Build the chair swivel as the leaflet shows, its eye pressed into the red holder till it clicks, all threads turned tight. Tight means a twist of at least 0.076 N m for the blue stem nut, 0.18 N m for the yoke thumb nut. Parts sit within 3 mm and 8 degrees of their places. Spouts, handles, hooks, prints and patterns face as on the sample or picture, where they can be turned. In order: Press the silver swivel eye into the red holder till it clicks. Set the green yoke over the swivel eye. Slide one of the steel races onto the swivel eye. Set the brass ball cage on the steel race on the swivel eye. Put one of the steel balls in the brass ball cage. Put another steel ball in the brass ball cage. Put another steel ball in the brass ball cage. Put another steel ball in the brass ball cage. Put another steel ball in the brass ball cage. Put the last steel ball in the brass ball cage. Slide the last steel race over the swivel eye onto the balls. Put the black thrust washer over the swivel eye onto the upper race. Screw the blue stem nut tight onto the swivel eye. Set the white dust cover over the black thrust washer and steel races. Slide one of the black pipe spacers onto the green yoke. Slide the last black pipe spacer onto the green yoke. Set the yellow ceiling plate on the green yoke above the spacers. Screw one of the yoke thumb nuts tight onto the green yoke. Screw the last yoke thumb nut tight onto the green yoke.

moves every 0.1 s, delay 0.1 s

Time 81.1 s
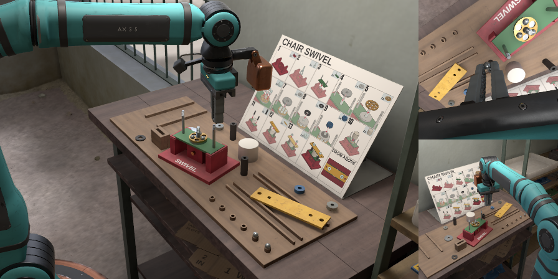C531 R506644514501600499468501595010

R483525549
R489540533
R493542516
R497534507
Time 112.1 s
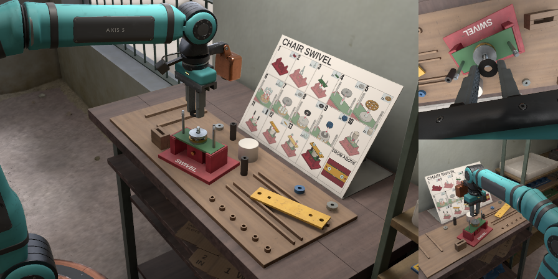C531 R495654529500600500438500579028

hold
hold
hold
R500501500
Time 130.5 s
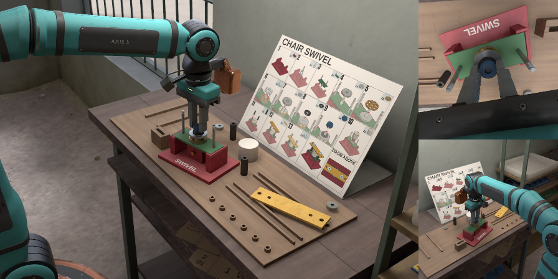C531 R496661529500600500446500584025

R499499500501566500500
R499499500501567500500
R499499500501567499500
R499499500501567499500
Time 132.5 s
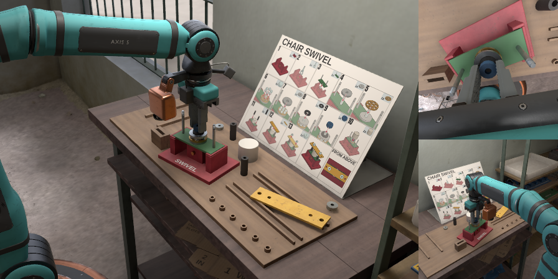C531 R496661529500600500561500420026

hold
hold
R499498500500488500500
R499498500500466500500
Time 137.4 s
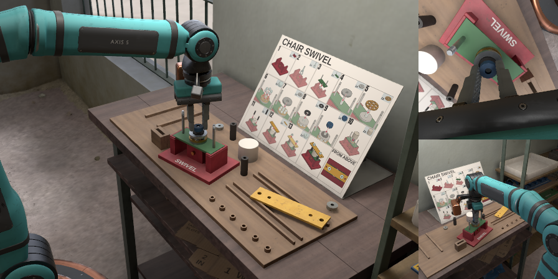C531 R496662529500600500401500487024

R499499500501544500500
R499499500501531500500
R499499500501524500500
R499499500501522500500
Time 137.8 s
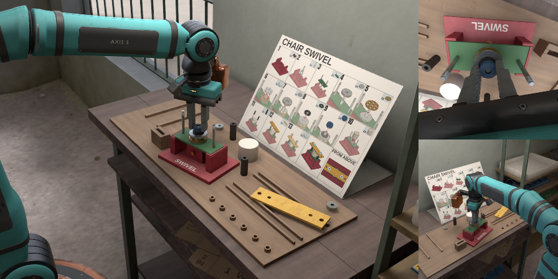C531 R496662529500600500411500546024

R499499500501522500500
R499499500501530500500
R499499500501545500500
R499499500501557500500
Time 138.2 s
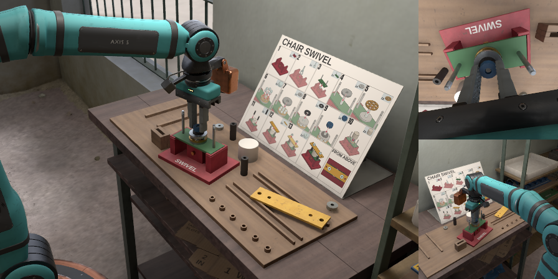C531 R496662529500600499428500570024

R499499500501564500500
R499499500501566500500
R499499500501567500500
R499499500501567500500
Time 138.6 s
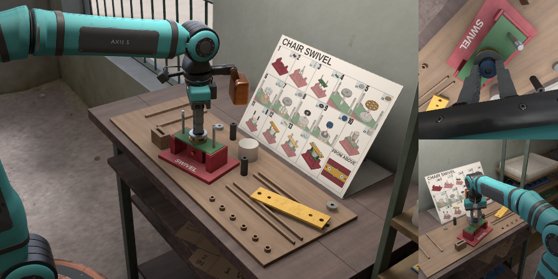C531 R496662529500600499494501600024

R499499500501566499500
R499499500501566499500
R499499500501566499500
R499499500501567499500
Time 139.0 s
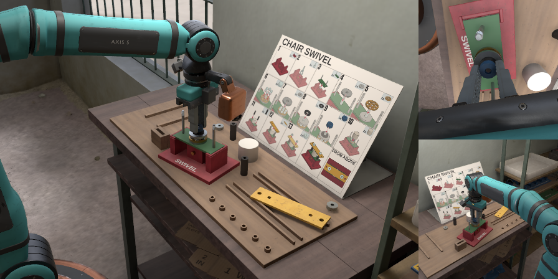C531 R496662529500600499569501572024

R499499500501567499500
R499499500500567499500
R499499500500566500500
R499499500500566500500
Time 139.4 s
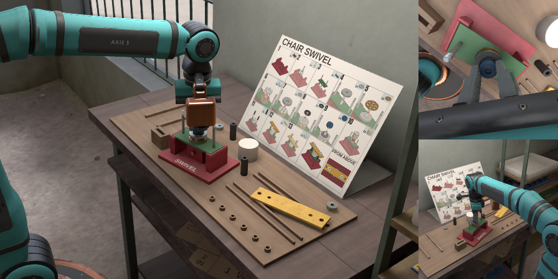C531 R496662529500600500599500487024

R499499500500566500500
R499499500500554500500
R499499500500533500500
hold
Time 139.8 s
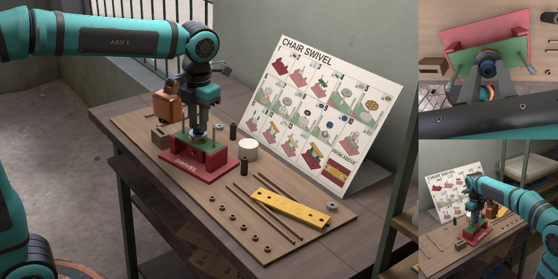C531 R496662529500600500565500424024

hold
hold
hold
R499499500500500500510
hold
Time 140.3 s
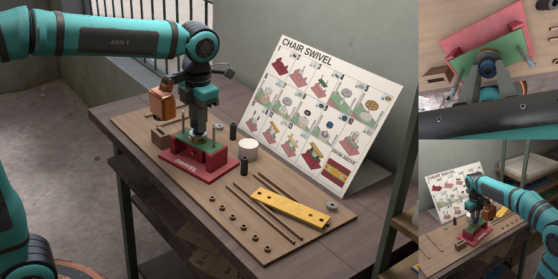C531 R496662529500600500560500420024

hold
hold
R499499499500487499500
R499499499500465499500
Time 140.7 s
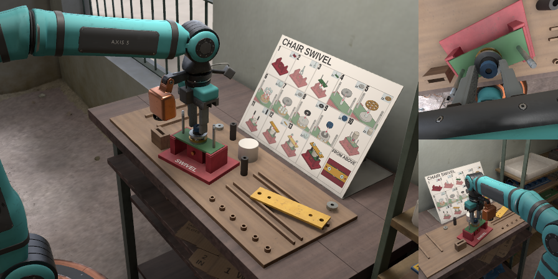C531 R496662529500600500560500420034

R499499499500446500500
R499499500500437500500
R499499500500434500500
R499498500500434499500
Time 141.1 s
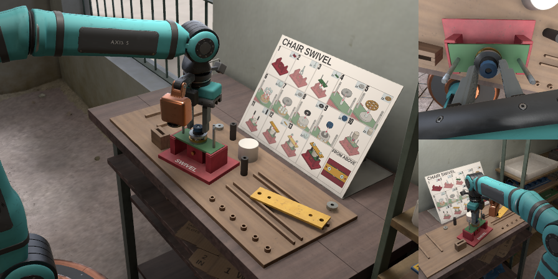C531 R496662529500600500593500462034

R499498499500433499500
R499499500500433499500
R499499500500433499500
R499499500500434499500
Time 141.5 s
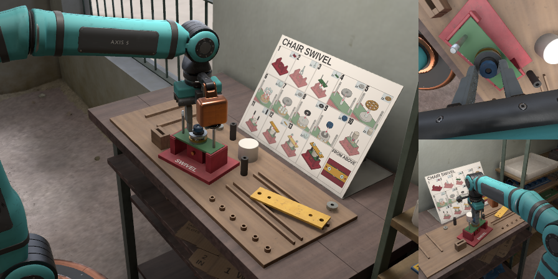C531 R496662529500600500590500543034

R499499499500434499500
R499499499500434499500
R499499499500434500500
R499499500500433500500
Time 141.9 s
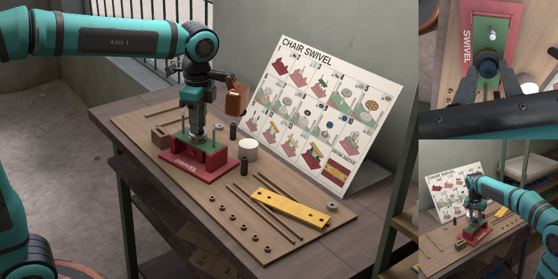C531 R496662529500600500531500595034

R499499500500433500500
R499499500500433499500
R499499499500434499500
R499499499500434499500
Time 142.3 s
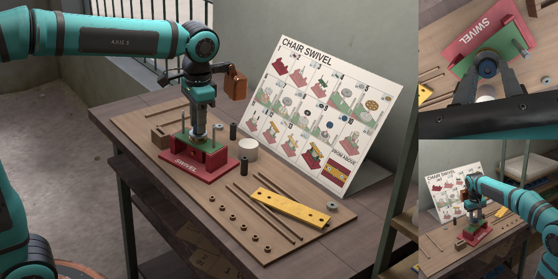C531 R496662530500600500451500587034

R499499499500434500500
R500499500500433500500
R500499500500433500500
R500499500500434500500
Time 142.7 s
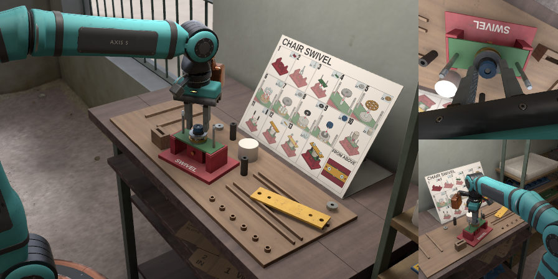C531 R495662529500600500403500523034

R499498499500434500500
R499498499500434500500
R499499499500433500500
R499499500499433500500
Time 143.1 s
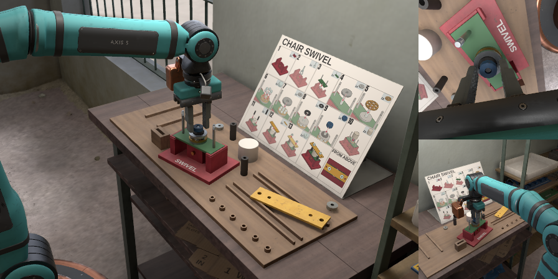C531 R496662529500600500417500445034

R499499500499433500500
R499499500499434500500
R499499499500446500500
R499499499500468500500
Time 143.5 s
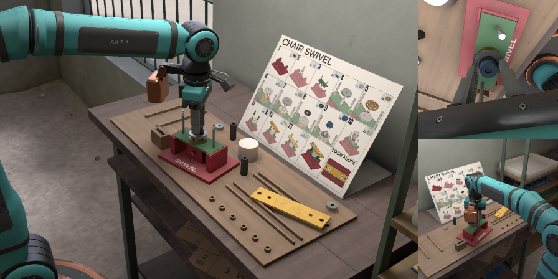C531 R496662529500600500484500401034

hold
R499499500
R499499500500500500486
hold
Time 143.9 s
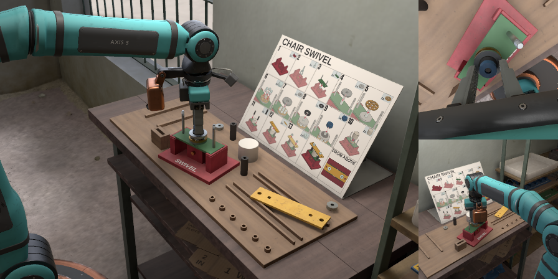C531 R495662529500600500513500401034

hold
hold
R499499500500512500500
R499499500500534500493
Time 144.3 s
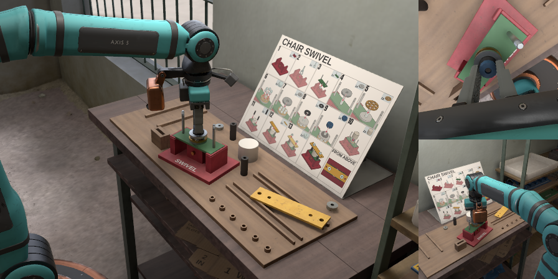C531 R496662529500600500513500401024

R499499500500554500504
R499499500500564500500
R499499500500566500500
R499499500500566500500
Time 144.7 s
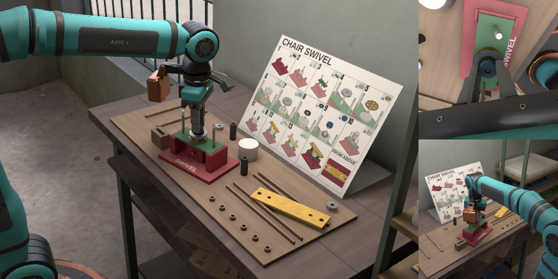C531 R496662529500600500450500413024

R499499500500566500500
R499499500501566500500
R499499499501567500500
R499499499501567500500
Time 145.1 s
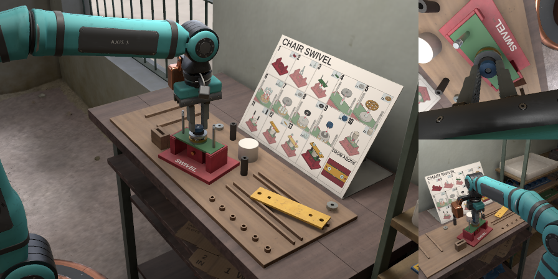C531 R496662529500600500406500467024

R499499500500567500500
R499499500500566500500
R499499500501566500500
R499499500501566500500
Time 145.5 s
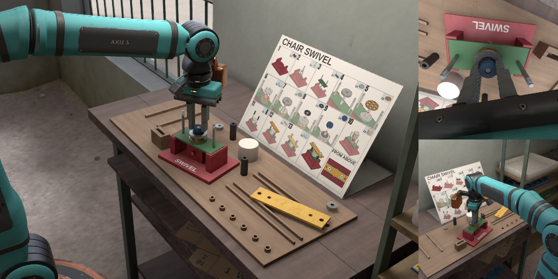C531 R496662529500600499417500556024

R499499500501567500500
R499499500501567500500
R498499500501567500500
R498499500501566500500
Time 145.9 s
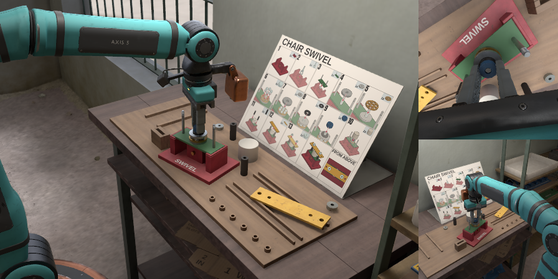C531 R496662529500600500485500599024

R498499500501566500500
R499499500501566500500
R499499500501559500500
R499499500500493500500
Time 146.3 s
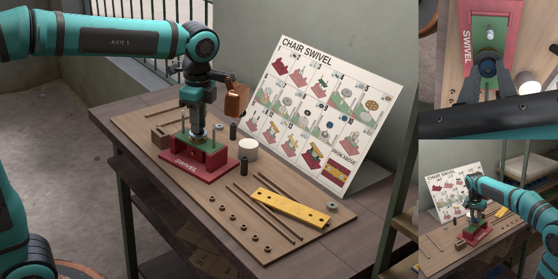C531 R496662529500600500553500585024

hold
hold
hold
hold
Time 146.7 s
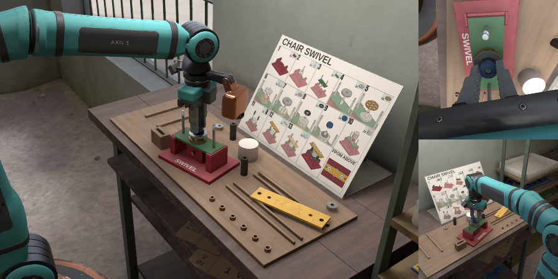C531 R496662529500600500549500587024

R499499499500506500500
R499499499500512500500
R499499499500516500500
R499499499499517500500
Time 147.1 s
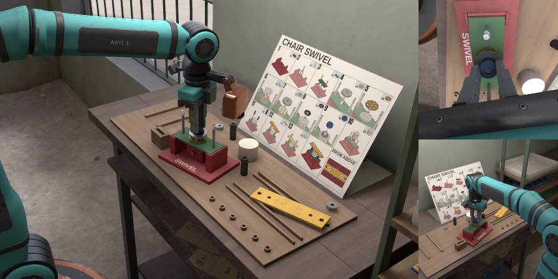C531 R496662529500600500553500585024

R499499499499517500500
R499499499500517500500
R499499499500517500500
R499499499500516500500
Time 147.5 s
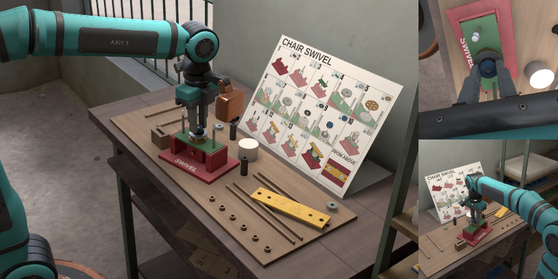C531 R496662529500600500569500572024

R499499499500498500500
hold
hold
hold
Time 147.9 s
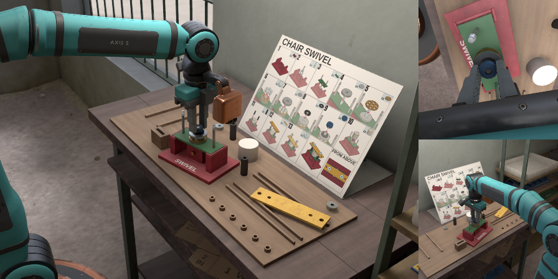C531 R496662529500600500571500570025

hold
R499499499500503500500
R499499499500506500500
hold
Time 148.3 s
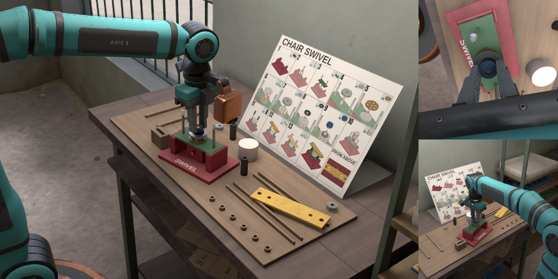C531 R496662529500600500572500569025

R499499499500503500500
hold
hold
R499499499500504500500
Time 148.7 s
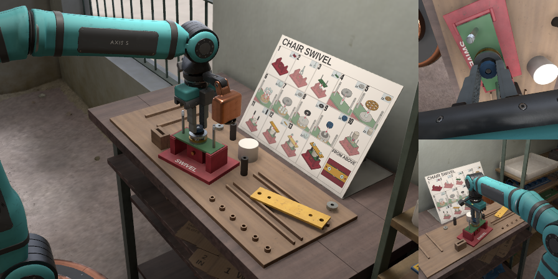C531 R496662529500600500574500567025

R499499499500506500500
R499499499500506500500
hold
hold
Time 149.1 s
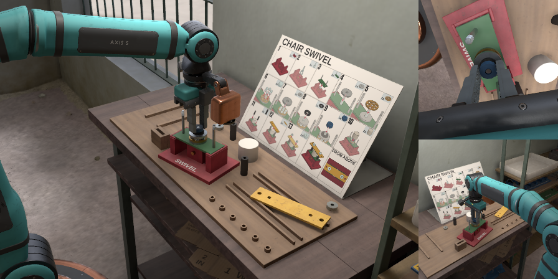C531 R495662529500600500577500564025

hold
R499499499500503500511
hold
hold
